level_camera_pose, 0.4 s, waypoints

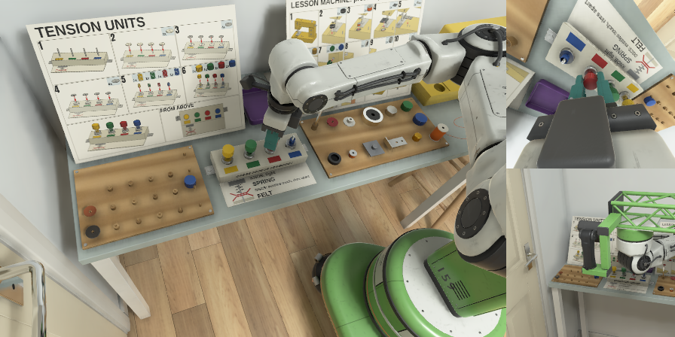R 123 639 504, 0 100 0, -35 0 -94, 25. Base. Camera 704, 10 83 54, 99 -12 0
R531660376500600500465500406025 B500500500

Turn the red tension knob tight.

R531660376500600500403500477019
